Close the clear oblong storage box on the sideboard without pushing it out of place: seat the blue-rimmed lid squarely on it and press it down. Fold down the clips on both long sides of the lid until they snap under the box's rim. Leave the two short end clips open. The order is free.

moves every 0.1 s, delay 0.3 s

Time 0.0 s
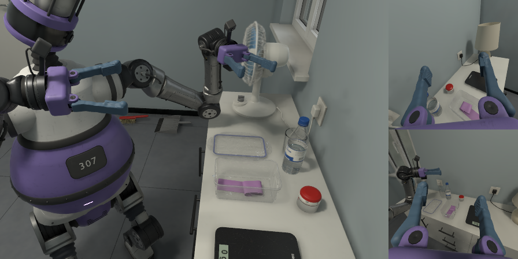C535 R466555368595507530526531409100e382613312 L543567416554507416416490446100e514638492

hold
R500498500 L500498500
R500493500e500493500 L500493500e500493500
R500487500e500487500 L500487500e499487500
R500481500e500481500 L500481500e500481500
R500476500e501477500 L500477500e502476500
R500475500e502475500 L500475500e503474501
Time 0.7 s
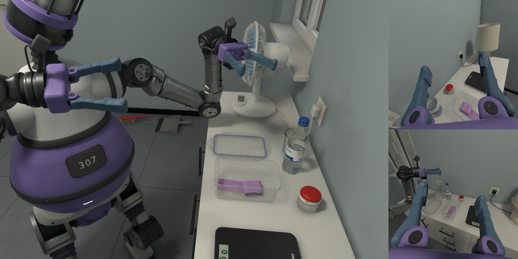C535 R466551368595507530526531409100e383609312 L543564416554507416416491446100e514634492

R500478501e501478500 L500478500e501477501
R500480500e500480500 L500480500e500480500
R500480500e500480500 L500480500e500481499
R500480500e500480500 L500480500e500480500
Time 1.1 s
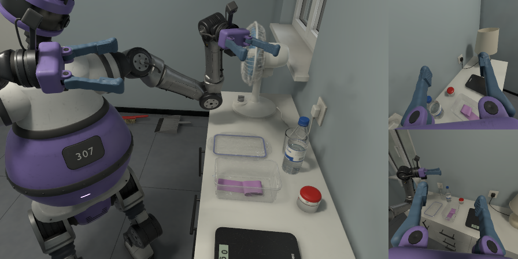C535 R466541369595507530526531409100e383599312 L543554416553507416416491446100e515624493

R500480500e500480500 L500480500e500480500
R500480500e500480500 L500480500e500480500
R500481500e499481500 L500481500e499481500
R500481500e499481500 L500480500e499481500
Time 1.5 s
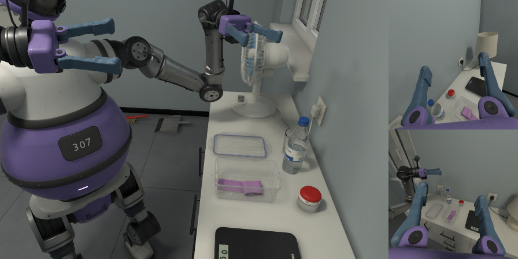C535 R466532368595507530526531409100e383590312 L543545416553507416416491446100e515615493

R500479500e500479500 L500479500e500479500
R500479500e500479500 L500479500e500479500
R500482500e499481500 L500482500e498482499
R500487500e497486500 L500487500e496487498
